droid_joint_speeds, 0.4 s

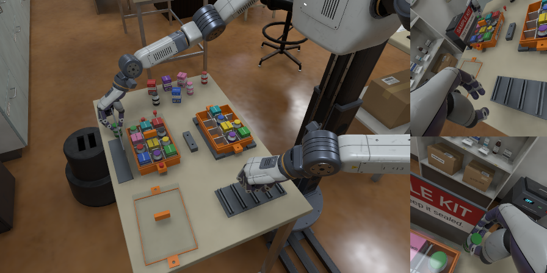R joints 49 14 -32 35 45 -38 6, 750 -221 57, 3 26 -97, 100 -4 2, 16, tips 15 29 124, 24 59 126, 6 60 125, -10 40 65, -21 40 59. L joints 38 70 -61 110 76 -40 -14, 471 276 153, 0 0 -100, -68 74 0, 23, tips 15 -28 124, 24 -66 126, 6 -66 125, -10 -41 66, -21 -39 59. Torso joints 880. Base. Camera 769 579 761, -30 -62 -72, -90 43 0

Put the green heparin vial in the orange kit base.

[-0.20, 0.30, 0.03, 0.75, -0.11, -0.37, 0.32, 1.00, 0.000, 0.000, 0.000, -0.001, -0.004, -0.001, 0.001, -0.003, 0.000, 0.000, 0.000, -0.006, 0.002, 0.001, -0.006, 0.00, 0.00, 0.00, 0.01, -0.01, 0.00, 0.01, 0.76, 0.000, 0.000, 0.000, 0.000, 0.000, 0.000, 0.000, 0.000, 0.000, 0.000, 0.000, 0.000, 0.000, 0.000, 0.000, 0.000, 0.000, 0.000, 0.000]
